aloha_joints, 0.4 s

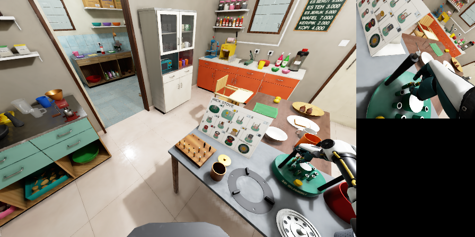R joints 18 60 60 72 -55 -26, 440 -671 133, 3 0 -100, 100 -8 3, 9, tips 15 30 124, 16 64 125, 7 44 68, -10 41 61, -21 39 56. Torso joints 413. Base. Head -1 39. Camera 80 -8 727, 77 -1 -64, -2 -100 0
[0.309, 1.045, 1.050, 1.252, -0.966, -0.454, 0.09, 0.015, 0.030, 0.124, 0.016, 0.064, 0.125, 0.007, 0.044, 0.068, -0.010, 0.041, 0.061, -0.021, 0.039, 0.056, 0.413, 0.000, 0.000, 0.000, -0.015, 0.681]

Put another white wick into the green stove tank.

[0.286, 1.192, 1.201, 1.346, -1.059, -0.359, 0.11, 0.015, 0.028, 0.124, 0.015, 0.065, 0.125, 0.006, 0.044, 0.073, -0.010, 0.040, 0.064, -0.021, 0.039, 0.058, 0.413, 0.000, 0.000, 0.000, -0.015, 0.681]
